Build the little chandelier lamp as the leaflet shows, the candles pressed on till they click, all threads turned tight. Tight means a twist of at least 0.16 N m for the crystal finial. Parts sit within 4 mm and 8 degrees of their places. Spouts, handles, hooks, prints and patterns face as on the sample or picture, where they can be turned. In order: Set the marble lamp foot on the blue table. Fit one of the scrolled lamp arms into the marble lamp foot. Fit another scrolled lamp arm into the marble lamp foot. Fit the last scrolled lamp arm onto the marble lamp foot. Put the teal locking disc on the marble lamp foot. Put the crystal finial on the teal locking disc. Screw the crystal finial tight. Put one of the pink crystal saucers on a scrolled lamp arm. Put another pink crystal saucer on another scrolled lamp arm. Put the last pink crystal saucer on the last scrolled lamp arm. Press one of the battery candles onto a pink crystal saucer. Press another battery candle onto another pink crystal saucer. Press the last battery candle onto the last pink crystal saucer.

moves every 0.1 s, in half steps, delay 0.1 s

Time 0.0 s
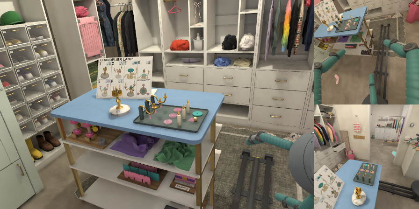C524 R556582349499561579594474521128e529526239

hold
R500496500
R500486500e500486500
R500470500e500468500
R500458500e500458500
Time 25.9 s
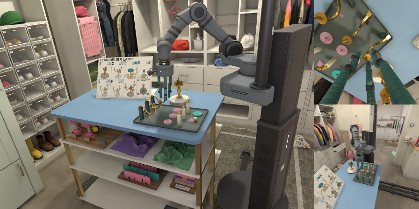C524 R499625554495600502412495547040e548513561

hold
hold
R500500500498500499460
hold
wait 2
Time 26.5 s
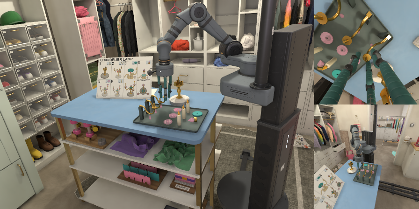C524 R499625554496600501412496547037e547513561

hold
hold
hold
hold
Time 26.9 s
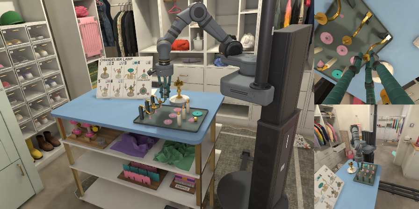C524 R499625554495600501412495547024e547513561

R500494500
R502488501
R503474499
R504458500502500501500
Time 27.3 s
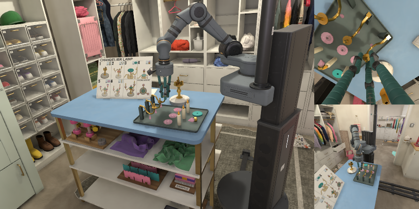C524 R499624554496600501412496547024e548513561

R517440506500502512500
R538428514494502529500
R562426522491500541500
R575432528490500546500
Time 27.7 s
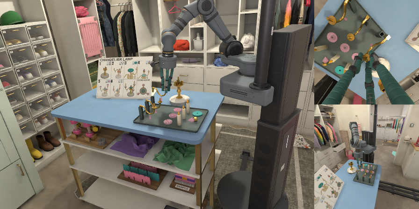C524 R502612556485599500413487547024e562504564

R585442529492502535500
R595446533495502516500
R598454535499502494500
R592468534502502473500
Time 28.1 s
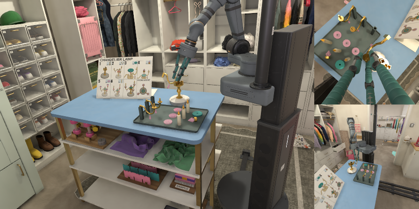C524 R521598563459591495420467549024e597495573

R584486531505502458500
R578504530507502448500
R565522524506502452500
R543538515504500467500
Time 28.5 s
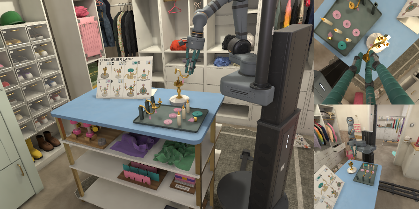C524 R540594569484599498414487550024e605494574

R522538506502500482500
R509520501501500491500
R503504499
R500500500
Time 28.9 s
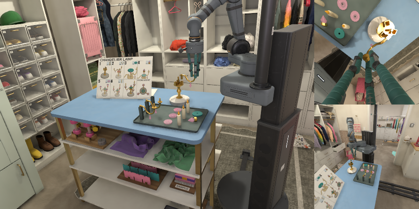C524 R546601571500600500413500550024e596495574

hold
R498502499
R498506499497498501500
R498510499
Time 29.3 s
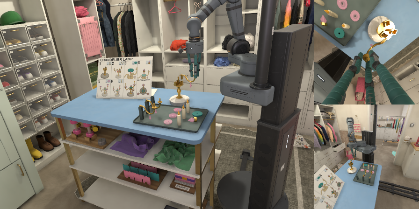C524 R546601571500600500413500550024e596495574

R500512500497498501500
R500514500
R500514500
R500514500
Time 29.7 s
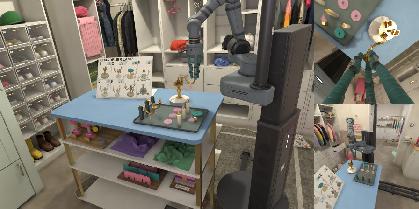C524 R546604571500600498413501549024e594496574

R501516498
R501518498
R501520498
R501516498
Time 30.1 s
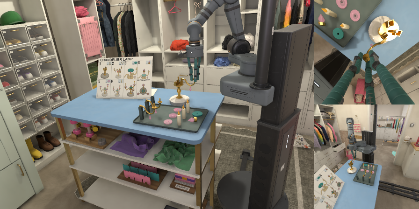C524 R545607571500600498413500549024e592496574

hold
hold
hold
R502500501500500500516
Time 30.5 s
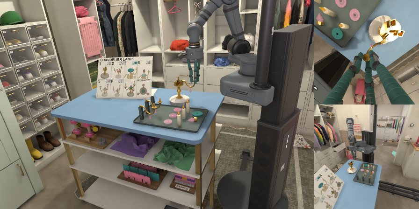C524 R545609571500600498413501549024e591497574

hold
hold
hold
R498500499
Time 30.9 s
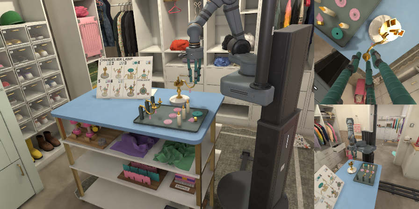C524 R546609571500600498413501549040e591497574

hold
R500496500
R500490500
R500472500
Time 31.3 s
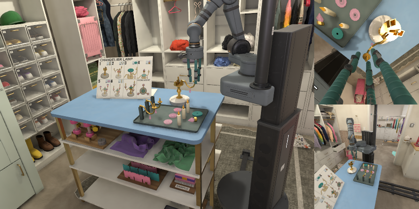C524 R546609571500600498413501549040e591497574

R496446500501500503500
R480436490500500512500
R459444475497500524500
R439466465496500537500
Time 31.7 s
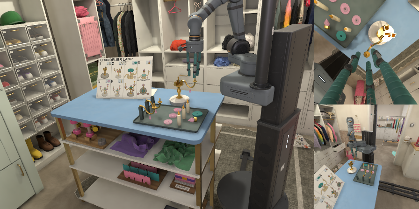C524 R543598569493600498413495549040e598495574

R429488458496498545500
R424504453495498542500
R415514447495500530500
R410526444497500517500
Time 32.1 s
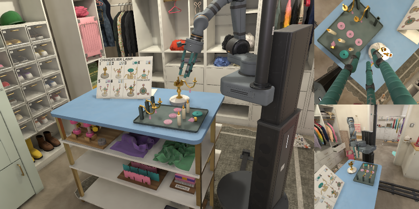C524 R528596560465594495417472549040e603494573

R408534440498498503500e402520472
R411538442502498489500
R423540450506500475500
R425540454509500466500
